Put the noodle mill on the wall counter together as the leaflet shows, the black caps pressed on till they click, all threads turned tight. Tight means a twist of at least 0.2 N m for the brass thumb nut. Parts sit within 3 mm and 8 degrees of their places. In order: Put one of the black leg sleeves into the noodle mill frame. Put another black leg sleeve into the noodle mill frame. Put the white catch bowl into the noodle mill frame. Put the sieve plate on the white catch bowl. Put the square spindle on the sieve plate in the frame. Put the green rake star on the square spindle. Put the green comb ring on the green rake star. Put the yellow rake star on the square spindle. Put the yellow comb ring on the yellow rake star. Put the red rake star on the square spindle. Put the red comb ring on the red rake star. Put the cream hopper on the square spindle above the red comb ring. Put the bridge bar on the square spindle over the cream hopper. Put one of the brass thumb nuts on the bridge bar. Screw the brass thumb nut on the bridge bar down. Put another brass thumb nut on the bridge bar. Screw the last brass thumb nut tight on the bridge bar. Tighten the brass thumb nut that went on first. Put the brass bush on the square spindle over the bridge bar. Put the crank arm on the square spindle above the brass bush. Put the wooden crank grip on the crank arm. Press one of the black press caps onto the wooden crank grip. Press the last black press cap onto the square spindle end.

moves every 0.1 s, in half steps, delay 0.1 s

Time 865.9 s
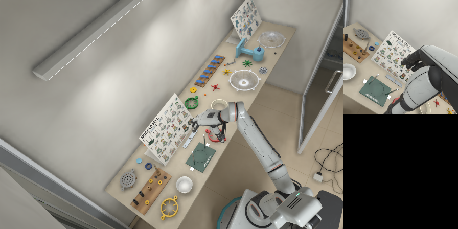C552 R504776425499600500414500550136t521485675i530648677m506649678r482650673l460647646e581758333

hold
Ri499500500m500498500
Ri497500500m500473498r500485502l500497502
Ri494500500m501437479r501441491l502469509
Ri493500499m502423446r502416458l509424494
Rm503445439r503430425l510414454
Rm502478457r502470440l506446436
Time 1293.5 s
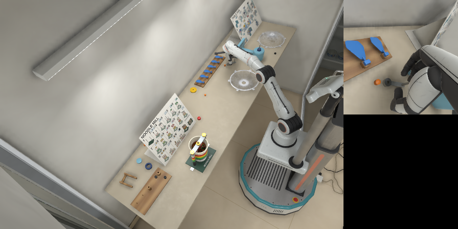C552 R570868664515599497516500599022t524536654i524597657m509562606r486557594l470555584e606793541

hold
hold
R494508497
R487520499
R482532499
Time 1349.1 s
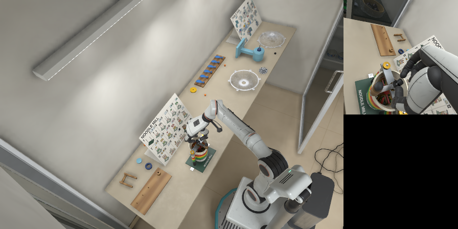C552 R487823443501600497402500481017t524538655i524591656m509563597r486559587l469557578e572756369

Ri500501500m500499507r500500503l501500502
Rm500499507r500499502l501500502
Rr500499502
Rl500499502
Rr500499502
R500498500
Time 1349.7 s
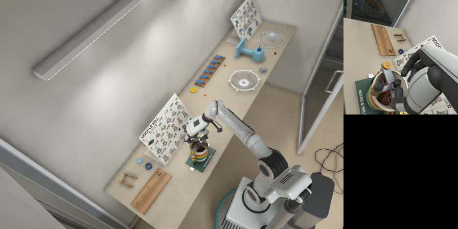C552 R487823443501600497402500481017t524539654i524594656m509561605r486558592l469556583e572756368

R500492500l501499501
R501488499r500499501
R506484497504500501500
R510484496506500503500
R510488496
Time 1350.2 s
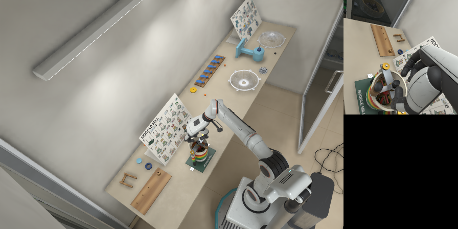C552 R488821442500600499402500481017t524539654i524594656m509561605r486557594l470555584e572756368

hold
hold
Rt501503500i500498500
Rt501505500i501496500
Ri500496500
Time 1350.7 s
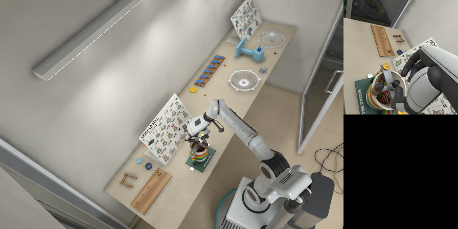C552 R488820442499600499402499481015t524541654i524593656m509561605r486557594l470555584e573756366

Ri500495500
Ri500496500
Rt500502500i501495500
Rt500502500i501495500
Rt500503500i501495500
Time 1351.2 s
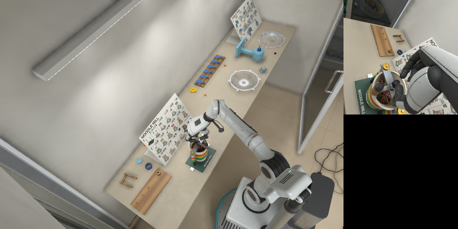C552 R488820442499600499402499481008t525545654i525586656m509561605r486557594l470555584e573756366

Rt500503500i500495500
Rt500504500i500495500
Rt500504500i500495500
Rt500504500i501495500
Rt500504500i501495500
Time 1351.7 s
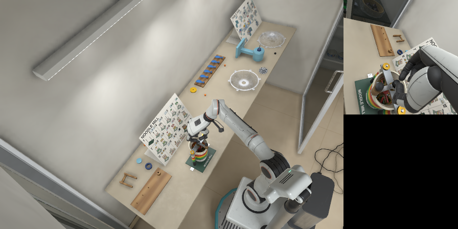C552 R488820442499600499402499481000t525550655i526579657m509561605r486557594l470555584e573756366

Rt500504500i501495500
Rt500504500i500497500
Rt500504500
Rt500504500
R500504500t500505500
R500506500t501503498i501495498m500500499r500500499l500500499
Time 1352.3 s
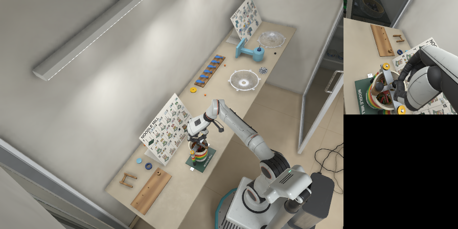C552 R488820442499600499402499481000t525556655i527575657m509561605r486557594l470555584e573756366

R500508500t500501498i500496498m500500496r500500496l501501496
R503508500t500501498m500500495r500500496
R503510500t500502499i500498499m500500495r500500496l501501496
R500510500m500500496r500501497l500501497
R500510500t500502499r500501497
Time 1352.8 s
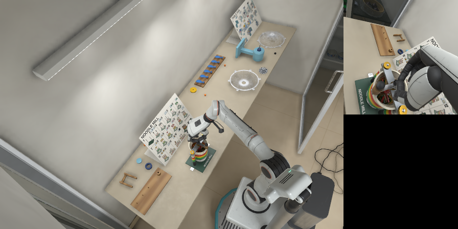C552 R488822442499600499402499481000t524556654i527573656m509562600r486557590l470556580e573756366

R503514500t501508497i501493497r499501498
R503514500t502514493i503488493m500501498r499501497l500500498
Rt502517492i503485492m500500496r500501496l500501497
Ri503486492m500500496r500501496
Rm500500496r500501496l501501497
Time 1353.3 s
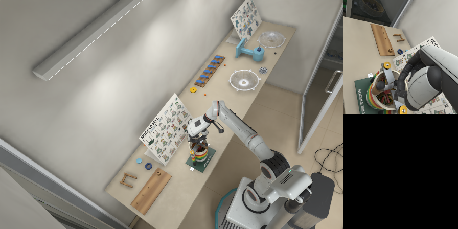C552 R488822442499600499402499482000t524557653i527572655m509562596r486558585l469557577e573756366

Rm500501496l500501497
Rr500501497
Rm500501497r499502498
hold
hold
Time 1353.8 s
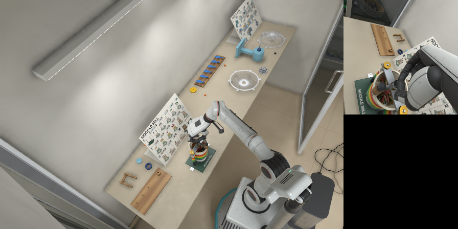C552 R488822442499600499402499482000t524557653i527572654m510563590r486560580l469559573e573756366

Rr500501499
hold
hold
R503504500
R501500501
R499498501
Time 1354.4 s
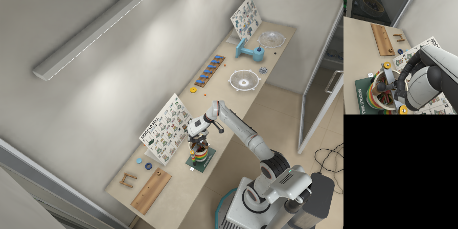C552 R488822442499600499402499481000t524557653i527572655m510564589r486561579l469559572e573756366

hold
R499506501
R500512500
R501518499
R503526500
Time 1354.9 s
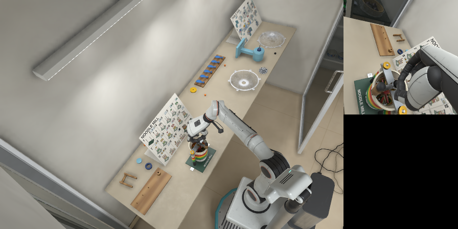C552 R488822442499600499402499482000t524558653i527572655m510564589r486561579l469559572e573756367

R501532501
R501538501
hold
R501536501
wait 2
R503524500t502515495i502487495
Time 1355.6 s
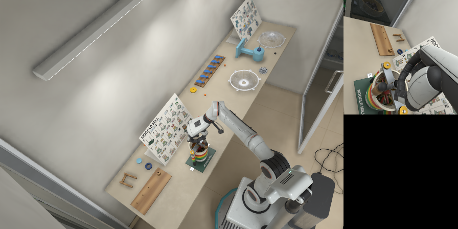C552 R488823442498600500402498482000t524557652i527572653m510564589r486561579l469559572e573756366

R503512500t502513496i502488496
R503500500t502512496i501489496
R503490500
R503490500t502505497i501497497m500500503r500499502l501499502
Rt501492500i499511500m499498511r500499505l501499505
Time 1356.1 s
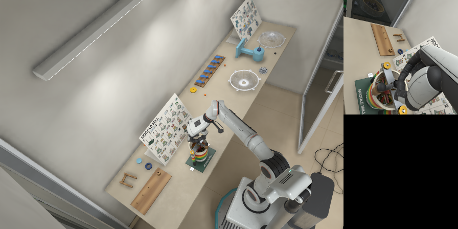C552 R488822442499600499402499481000t524557654i527572656m510564589r486561579l469559573e573756366

Rt500484501i498515500m499499509r500496510l502496508
Rt500483502i498516501m499499512r500497511l501497509
Rt500489501i498512501
Rt500496500m500499505r500500503l500500504
Rm500500502r500500502
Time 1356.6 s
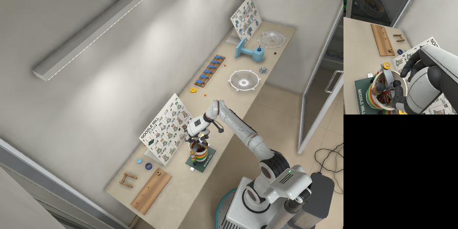C552 R488821442499600499402499481015t524540655i525592656m508561604r486557592l470555583e573756366

hold
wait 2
R500504500
R500508500
R501510499
R501510499
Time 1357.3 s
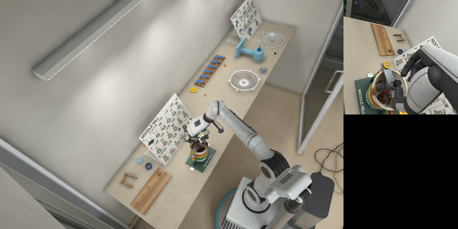C552 R488823442499600499402499481016t524540655i524594656m509561605r486557594l470555585e573756366

hold
hold
Rt500504500i500497500
Rt500507500i500495500
Rt500506500
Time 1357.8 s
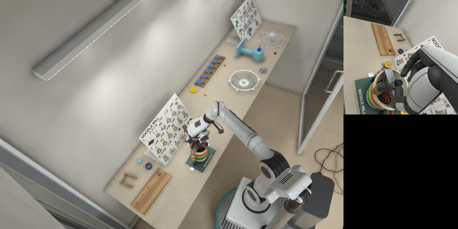C552 R488824442499600499402499481014t524542655i524592656m509561605r486557594l470555585e573756366

Rt500503500i500495500
Ri500495500
Rt500501500i501495500
Rt500502500i501495500
Rt500503500i501495500
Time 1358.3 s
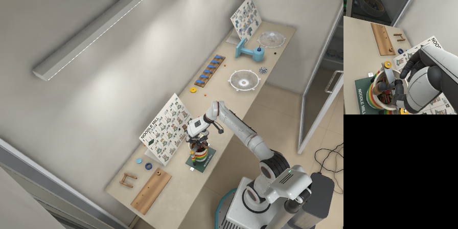C552 R488824442499600499402499481005t524547655i525586657m509561605r486557594l470555585e573756366

Rt500504500i500495500
Rt500504500i500494500
Rt500499499i500499499
Rt501503498i501496497m500501499r500501499l501501499
Rm500501497r500501497l501501497
Rt501504498i501495498m500500496r500500496l501501496
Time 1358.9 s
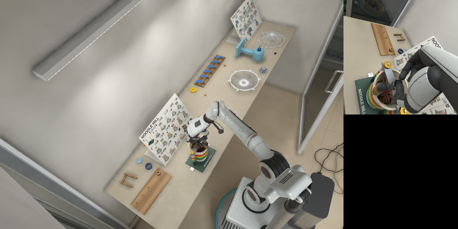C552 R488824442499600499402499481001t524549655i526581657m509561605r486557594l470555585e573756366

Rt501505498m500500495r500500496l500500496
R501498499m500500495r500500496l500500497
R501496499t501506498i501494498m500500496r500501496l500501497
R501494499t501507497i501493497m500500496l500501497
Rt501508497r500501497
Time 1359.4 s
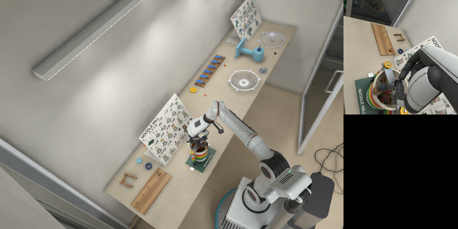C552 R488823442499600499402499481001t524549655i526581657m509562598r486557587l470556579e573756366

Rt501509496i501492496m500501497r499501497l500501498
R501496501
Rt501510495i501490495m500501497r499501498l501501498
Rt501511495i502490495r500502498l501501498
R501498499m500501497r500501497l501501498
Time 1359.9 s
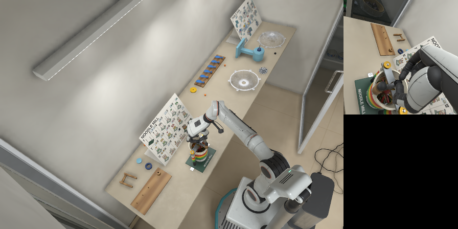C552 R488823442499600499402499481002t524549655i526581657m509563593r486559583l469558576e573756366

Rt501508497i502493497m500501497r500501497l500501498
R500500500500496500500t501509496i501492496r500501498
R499502499500490500500t501510495i501490495l500500499
R499504499500488500500r500501499
R500502500500490500500t501508496i502493496
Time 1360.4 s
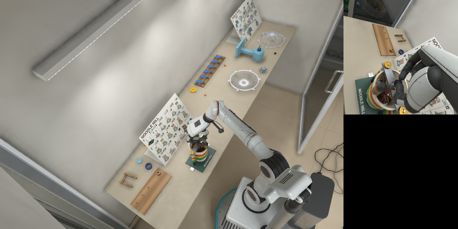C552 R488823442499600499402499478002t524549655i526581657m509564589r486560580l469560573e572756367

R500502500500494500500t500503499i501497499
Rt500499500i500501500r500499500
Rt500498500
Rt500497500i500503500
Rt500497500i500503500
